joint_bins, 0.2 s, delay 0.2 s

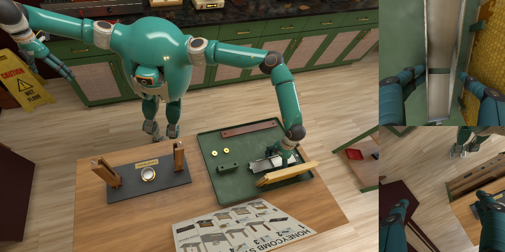R joints 110 91 -60 111 122 -113 -36, 344 -306 1207, 0 0 -100, 0 100 0, 126, tips 0 -75 146, 12 74 147, -12 74 147. L joints 96 99 -125 67 -54 51 -1, 383 701 896, 15 7 -99, 89 44 16, 66, tips 0 43 145, 12 -41 147, -12 -41 147. Torso joints 475. Base. Camera 794 301 1742, -53 -5 -85, -19 98 6

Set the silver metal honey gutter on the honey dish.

128 128 128 128 128 128 128 255 128 128 128 128 128 128 128 128 128 128 128 128 128 128 128 128 128 128 125 128 128 131 128 128 131 128 128 128 128 128
